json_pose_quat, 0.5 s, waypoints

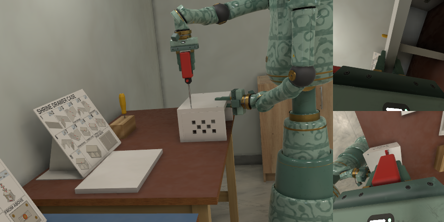R 475 82 1122, -1 -1 -100, 100 -7 -1, 42. L 364 -52 939, 94 -34 0, 0 0 -100, 17. Base. Camera 298 1729 1297, 17 -96 -21, -98 -15 -11
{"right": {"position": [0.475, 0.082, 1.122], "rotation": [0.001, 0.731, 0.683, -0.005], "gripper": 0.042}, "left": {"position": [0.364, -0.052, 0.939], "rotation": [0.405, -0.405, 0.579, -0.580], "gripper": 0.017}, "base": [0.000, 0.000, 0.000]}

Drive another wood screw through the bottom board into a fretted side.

{"right": {"position": [0.474, 0.080, 1.110], "rotation": [0.001, 0.731, 0.682, -0.004], "gripper": 0.032}, "left": {"position": [0.364, -0.052, 0.937], "rotation": [0.401, -0.409, 0.585, -0.574], "gripper": 0.001}}
